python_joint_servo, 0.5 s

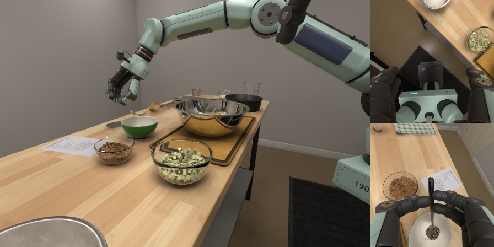R joints 23 44 -21 48 9 64 -2, 773 -644 169, 57 4 -82, 38 -90 22, 2, tips 0 -14 158, 15 10 160, -15 12 160. L joints -44 36 -5 63 -51 116 91, 528 -61 360, 0 0 -100, 0 -100 0, 152, tips 0 92 177, 15 -91 178, -15 -91 178. Torso joints 525. Camera 764 101 320, -30 -90 -31, -95 32 1
right.servo_j([0.403, 0.761, -0.372, 0.830, 0.153, 1.108, -0.037])
right.gripper.move(0.002)
right.move_thumb(0.000, -0.014, 0.158)
right.move_index(0.015, 0.010, 0.160)
right.move_middle(-0.015, 0.012, 0.160)
left.servo_j([-0.761, 0.626, -0.081, 1.094, -0.893, 2.022, 1.596])
left.gripper.move(0.152)
left.move_thumb(0.000, 0.092, 0.177)
left.move_index(0.015, -0.091, 0.178)
left.move_middle(-0.015, -0.091, 0.178)
torso.move(0.525)

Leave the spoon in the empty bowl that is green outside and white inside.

right.servo_j([0.412, 0.764, -0.359, 0.948, 0.197, 0.951, -0.041])
right.gripper.move(0.000)
right.move_thumb(0.000, -0.011, 0.156)
right.move_index(0.015, 0.008, 0.160)
right.move_middle(-0.015, 0.009, 0.158)
